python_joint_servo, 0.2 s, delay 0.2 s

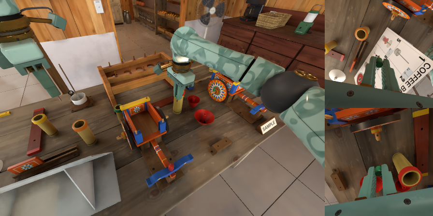R joints 95 10 -78 62 122 -120 -28, 594 -63 195, 0 0 -100, 87 50 0, 12. L joints 130 57 -96 110 158 -129 54, 431 276 347, 0 1 -100, -73 -69 0, 12. Torso joints 290. Base. Head 0 45. Camera 168 2 547, 71 0 -71, 0 -100 0
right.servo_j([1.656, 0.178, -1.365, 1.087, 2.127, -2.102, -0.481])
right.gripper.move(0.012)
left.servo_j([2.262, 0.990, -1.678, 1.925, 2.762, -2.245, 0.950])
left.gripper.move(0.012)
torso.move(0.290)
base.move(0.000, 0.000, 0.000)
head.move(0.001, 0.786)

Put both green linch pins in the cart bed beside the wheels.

right.servo_j([1.655, 0.180, -1.364, 1.088, 2.127, -2.102, -0.483])
right.gripper.move(0.000)
left.servo_j([2.263, 0.985, -1.679, 1.923, 2.762, -2.245, 0.952])
left.gripper.move(0.000)
base.move(-0.015, 0.050, -0.003)
